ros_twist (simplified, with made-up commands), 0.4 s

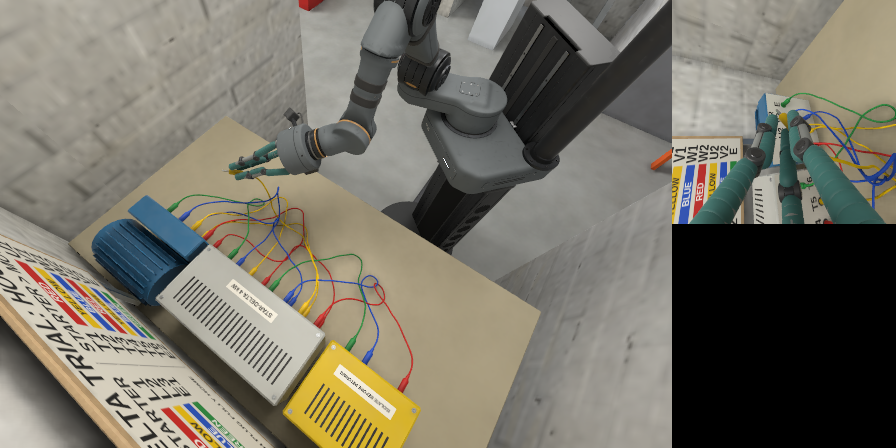R 687 37 232, 88 -21 -43, -41 -79 -45, 16. Base. Camera 586 518 831, -13 -43 -90, -97 25 3

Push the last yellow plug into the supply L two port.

twist: {linear: {x: -0.118, y: 0.208, z: 0.014}, angular: {x: 0.00, y: 0.03, z: 0.40}}
gripper: {position: 0.000}
cmd_vel: {linear: {x: 0.000, y: 0.000}, angular: {z: 0.000}}
